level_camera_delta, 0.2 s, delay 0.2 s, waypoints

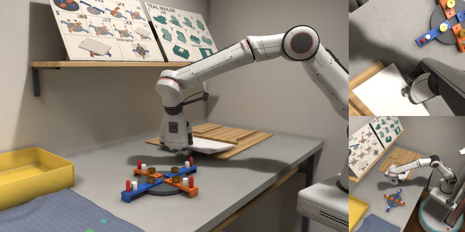R 60 311 1088, 30 52 80, -18 85 -49, 0, tips 22 55 175, 22 88 178, 9 62 98, -14 57 87, -30 57 78. Base. Camera 358, 0 18 98, 100 0 0

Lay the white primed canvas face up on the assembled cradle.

R500495500499499500500t505539481i508459481m500500494r500501495l500502495 B500499500
